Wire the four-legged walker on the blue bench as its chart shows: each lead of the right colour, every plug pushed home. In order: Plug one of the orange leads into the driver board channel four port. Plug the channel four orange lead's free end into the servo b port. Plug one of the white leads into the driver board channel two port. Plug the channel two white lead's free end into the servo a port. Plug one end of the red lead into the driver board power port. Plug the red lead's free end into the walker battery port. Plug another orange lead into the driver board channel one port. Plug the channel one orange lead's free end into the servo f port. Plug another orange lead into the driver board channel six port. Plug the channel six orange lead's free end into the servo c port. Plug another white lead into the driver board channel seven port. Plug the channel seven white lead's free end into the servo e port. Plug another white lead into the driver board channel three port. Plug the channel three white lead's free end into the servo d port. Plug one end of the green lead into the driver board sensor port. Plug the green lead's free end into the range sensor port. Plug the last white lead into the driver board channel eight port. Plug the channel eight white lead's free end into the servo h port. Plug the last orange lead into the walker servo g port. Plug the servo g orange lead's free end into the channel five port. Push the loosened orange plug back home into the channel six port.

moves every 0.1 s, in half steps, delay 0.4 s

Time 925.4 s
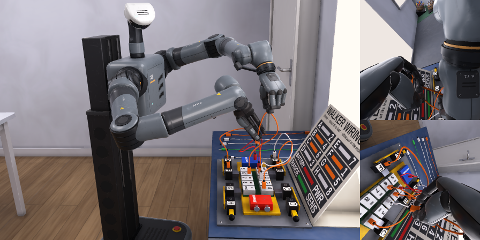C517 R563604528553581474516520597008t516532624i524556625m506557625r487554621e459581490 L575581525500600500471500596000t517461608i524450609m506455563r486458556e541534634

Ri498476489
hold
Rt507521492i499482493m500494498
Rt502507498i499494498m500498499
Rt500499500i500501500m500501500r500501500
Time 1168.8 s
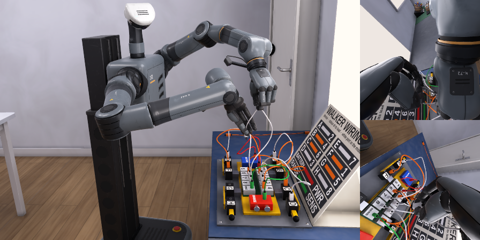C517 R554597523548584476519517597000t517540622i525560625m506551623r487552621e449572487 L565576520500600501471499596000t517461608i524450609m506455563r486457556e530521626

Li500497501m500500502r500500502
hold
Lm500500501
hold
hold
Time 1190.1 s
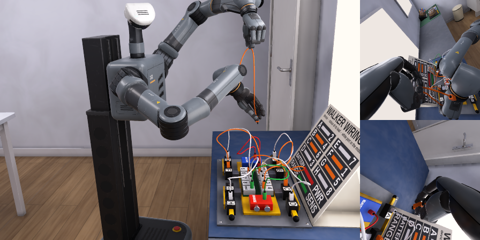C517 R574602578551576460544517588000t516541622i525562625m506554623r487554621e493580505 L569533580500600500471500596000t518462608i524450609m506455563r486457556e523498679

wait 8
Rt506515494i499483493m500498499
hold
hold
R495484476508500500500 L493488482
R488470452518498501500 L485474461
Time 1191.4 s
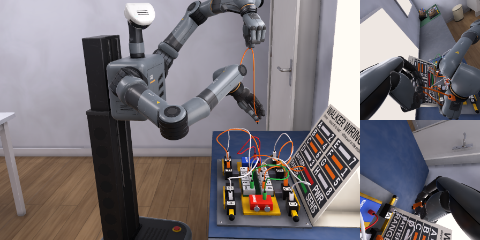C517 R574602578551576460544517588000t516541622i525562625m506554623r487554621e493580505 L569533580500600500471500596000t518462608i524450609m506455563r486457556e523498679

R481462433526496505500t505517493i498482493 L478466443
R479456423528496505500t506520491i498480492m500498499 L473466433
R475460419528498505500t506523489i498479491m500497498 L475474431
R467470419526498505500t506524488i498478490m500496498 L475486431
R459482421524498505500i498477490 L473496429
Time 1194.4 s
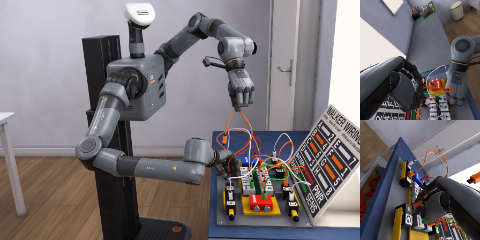C517 R538634514544589510538472588000t515543621i525563625m506554623r487553621e426602503 L547576517500600500471500596000t518462608i524450609m506455563r486457556e523512625

hold
hold
hold
hold
R500502498504502502500
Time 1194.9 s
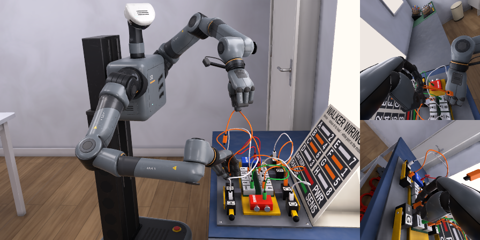C517 R538634514544589510538472588000t515543621i525563625m506554623r487553621e426602503 L547576517500600500471500596000t518462608i524450609m506455563r486457556e523512625

R500506496508502502500
R500508498
R500508500504500500500
R500508500
R500508500
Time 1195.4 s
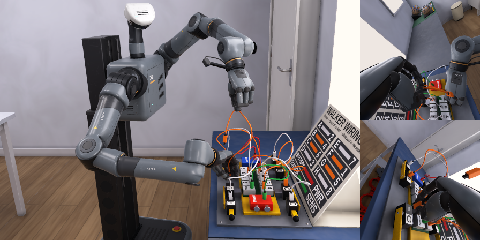C517 R538634514543590511539470587000t515543621i525563625m506554623r487553621e426603503 L547576517500600500471500596000t518462608i524450609m506455563r486457556e523512625

R500506500
R500506500
hold
hold
R500498500
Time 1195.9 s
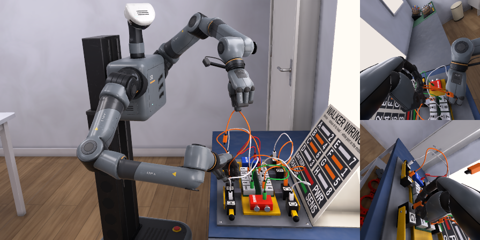C517 R538637514543589514539468586000t515543621i525563625m506554623r487553621e427604504 L547576517500600500471500596000t518462608i524450609m506455563r486457556e523512625

R500492500
R500494502500500502500
hold
R502502502500500502500
R502506502
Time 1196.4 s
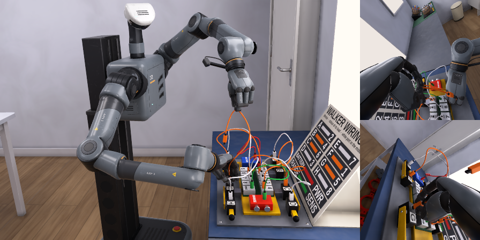C517 R538637514543589514539468586000t515543621i525563625m506554623r487553621e427604504 L547576517500600500471500596000t518462608i524450609m506455563r486457556e523512625

R500508500
R498506500
R500506500
hold
R500504500
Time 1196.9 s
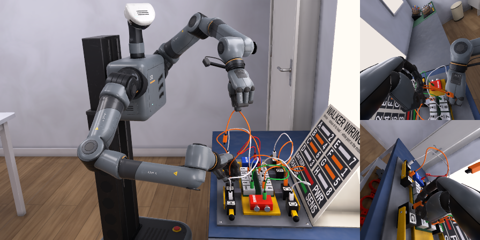C517 R538637514542590514540468586000t515543621i525563625m506554623r487553621e427604503 L547576517500600500471500596000t518462608i524450609m506455563r486457556e523512625

hold
hold
R500510500500504500500
R498514498500508500500
R498516498
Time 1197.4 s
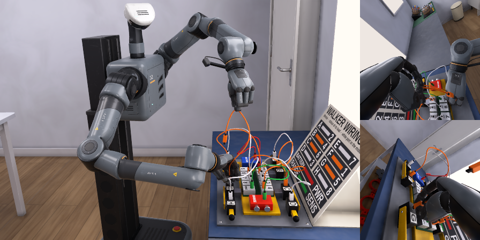C517 R538637514542590514540468586000t515544621i525563625m506554623r487553621e427604504 L547576517500600500471500596000t518462608i524450609m506455563r486457556e523512625

R500516498
R502516498500496502500
R502518496500492502500
R502518496500490502500
R500520498498492502500
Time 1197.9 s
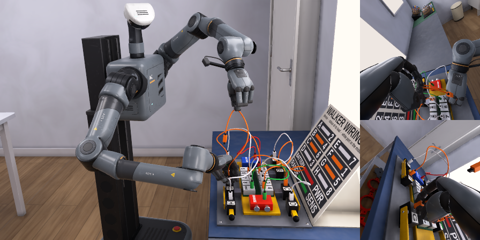C517 R538638514543589513542468585000t515544621i525564625m506554623r487553621e426604504 L546575517500600500471500596000t518462608i524450609m506455563r486457556e523512625

R500520498
R502516498498502502500
R500516498498506502500
R498518496498506502500
R498518496500504502500
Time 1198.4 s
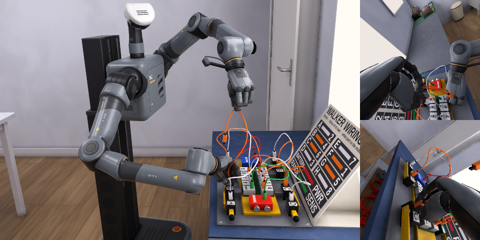C517 R538639514542589516537467587000t515545621i525564625m506554623r487553621e428604504 L546575517500600500471500596000t518462608i524450609m506455563r486457556e523512625

R500520496
hold
hold
hold
R500502498t505518491i498479493m500494497r500501500
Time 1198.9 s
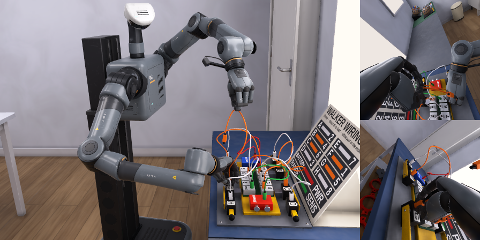C517 R538639514542589515540467586000t515546620i525565625m506555624r487553621e427605504 L546575517500600500471500596000t518462608i524450609m506455563r486457556e523512625

Rt504503498i499489496m500503499r499508500
Rt502485502i500501498m500510500r499514500
Rt502478503i500505499r499511499
Rt502476504i500505500m500514502r499510500
R498502496t502475504i500504500m500509501
R490492496t502476503i500501500m500505500
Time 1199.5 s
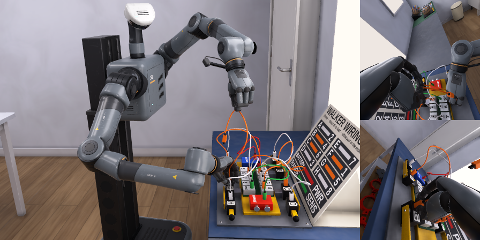C517 R538639514542590515540467586000t515545620i525565626m506555623r487555621e427604504 L547576517500600500471500596000t518462608i524450609m506455563r486457556e523512625

R480476499t502478502
R472456503496500500500t501484501m500499500
R464440505492498498500t499501500
R456442508482494497500t499509500 L498498502
R452450508472492497500t499511500
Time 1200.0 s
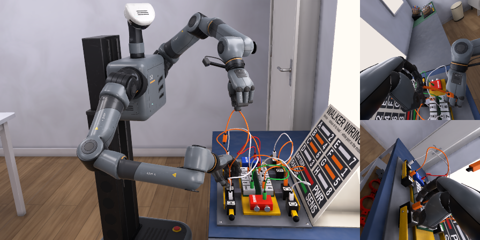C517 R538637514542590514540468586024t517530622i526570625m506571625r485569621e426603504 L547575517500600500471500596000t518462608i524450609m506455563r486457556e523512625

R458442506468490497500
R464428505468490497500e472456491
R476414511470492497500
R489406516472492497500
R503408526472492497500
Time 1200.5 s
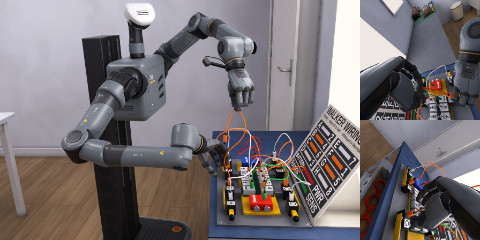C517 R528625514543590505538477590036t517518624i526570625m506570625r485570621e415594502 L547575517500600500471500596000t518462608i524450609m506455563r486457556e523512625

R513414534474492497500
R519426535480494499500
R521440531484496499500
R519454525488496498500
R513466520490496498500
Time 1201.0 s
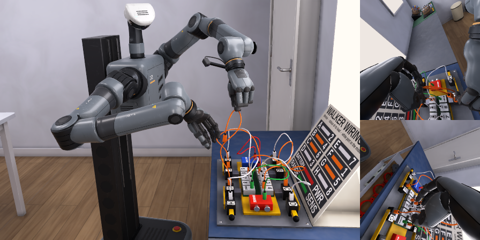C517 R521602516547587482530504595031t517523624i526570625m506570624r485570621e413581497 L546575517500600500471500596000t518462608i524450609m506455563r486457556e523512625

R506482510 Lt501489494
hold
hold
hold
hold
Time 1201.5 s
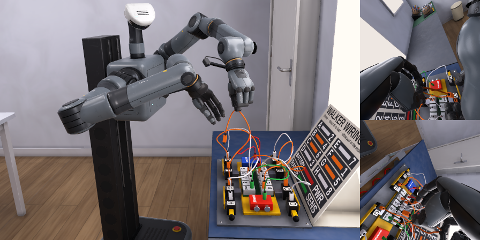C517 R526584524549581469525521594031t517523624i526570625m506570624r485570621e422567490 L547576517500600500471500596000t518462608i524450609m506455563r486457556e523512625

R500500502
hold
hold
hold
hold
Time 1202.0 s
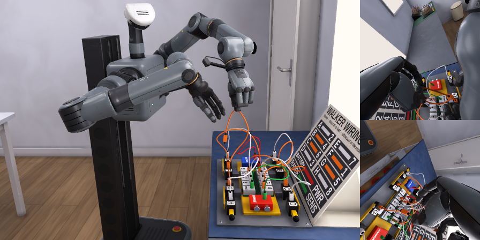C517 R526584524549581469525521594031t517523624i526570625m506570624r485570621e423566490 L547576517500600500471500596000t518462608i524450609m506455563r486457556e523512625

R510522496502498498500r500501500
R522546489
R529556483502498498500
R531556481502498498500
R527546485
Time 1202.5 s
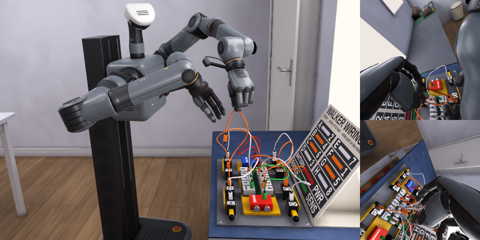C517 R526584525549581469525521594031t517523624i526570625m506570624r485570621e423566490 L547576517500600500471500596000t518462608i524450609m506455563r486457556e523512625

R522532489
R512516496
R502506500
hold
hold
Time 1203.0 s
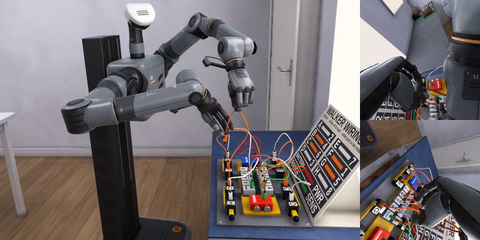C517 R533597521551581471524519595031t517523624i526570625m506570624r485571621e424567490 L547576517500600500471500596000t518462608i524450609m506455563r486457556e523512625

R500498500502496500500t500503500i500498500m500497500r500496500
R500496502504492500500t500505500i500496500m500495500r501494500
R500496502504492500500t500505500i500496500m500495500
R498498500504494500500t500505500i500496500m500495500r501494500
Rt500505500i500496500m500495500r501494500
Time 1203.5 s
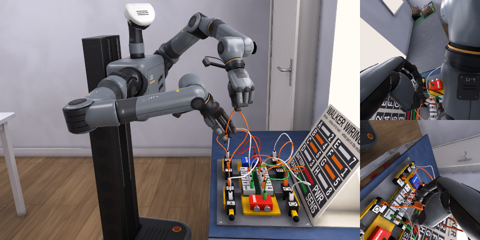C517 R535600520551581471524519595031t517523624i526570625m506570624r485571621e425567490 L547576517500600500471500596000t518462608i524450609m506455563r486457556e523512625

Rt500504500i500496500m500495500r501494500
Rt500505500i500495500m500495500r501494499
Rt500505500i500495500m500495500r501494499
Rt500505500i500495500m500495500r501494500
Rt500500499i500499500m500497500
